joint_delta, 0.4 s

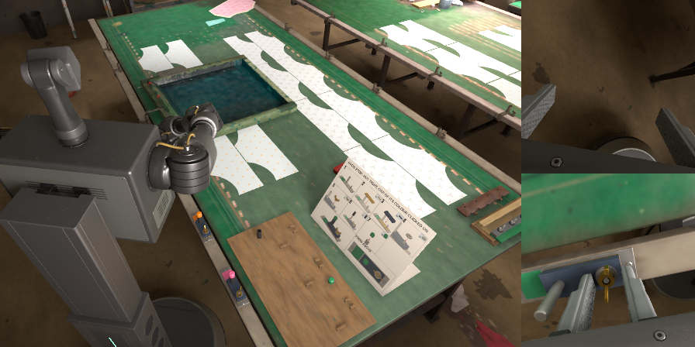R joints 75 -5 -118 64 -60 -3 36, 506 -13 815, 0 0 -100, -80 -60 1, 30. L joints 56 79 -99 117 -17 -26 -71, 429 427 894, 50 -18 -85, 0 -98 20, 110. Torso joints 848. Base. Camera -552 -537 1960, 71 11 -70, 15 -99 -1

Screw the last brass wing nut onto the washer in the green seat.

R500503501509502492504470 L500501500502500499500500 B500500500
